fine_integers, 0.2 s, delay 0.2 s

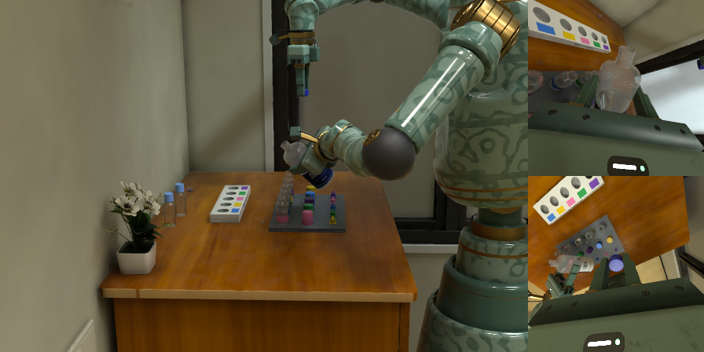R 501 -162 295, -1 0 -100, -10 -99 0, 24. L 470 18 149, 60 -70 -38, -34 -66 67, 59. Base. Camera 143 1578 520, 25 -93 -25, -97 -26 -2
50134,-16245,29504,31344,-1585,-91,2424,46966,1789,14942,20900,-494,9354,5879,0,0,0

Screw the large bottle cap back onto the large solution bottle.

50133,-16251,29499,31346,-1585,-93,1445,48129,-334,16492,20631,-2948,11911,5343,18,4,-5
